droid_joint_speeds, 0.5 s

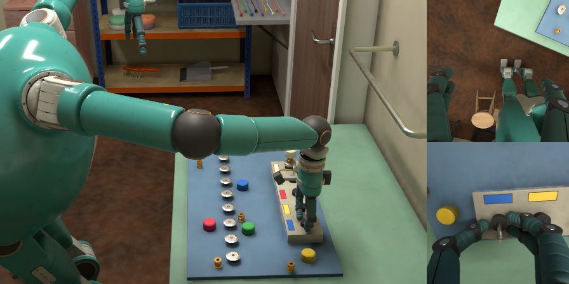R joints 91 75 -82 72 -81 75 125, 566 -423 54, 0 0 -100, 31 95 0, 25, tips 0 -22 145, 12 21 146, -12 20 146. L joints 125 86 -67 130 -55 98 -14, 323 207 313, 0 0 -100, 0 -100 0, 126, tips 0 75 145, 12 -74 147, -12 -74 147. Torso joints 430. Base. Camera -6 -1393 880, 29 82 -49, 94 -33 0

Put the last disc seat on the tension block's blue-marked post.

[0.05, 0.04, 0.02, 0.03, 0.01, 0.07, 0.01, 0.71, 0.000, -0.005, 0.000, 0.000, 0.005, 0.000, 0.000, 0.007, 0.000, 0.00, 0.00, 0.00, 0.00, 0.00, 0.00, 0.00, 0.00, 0.000, 0.000, 0.000, 0.000, 0.000, 0.000, 0.000, 0.000, 0.000, 0.000, 0.000, 0.000, 0.000]
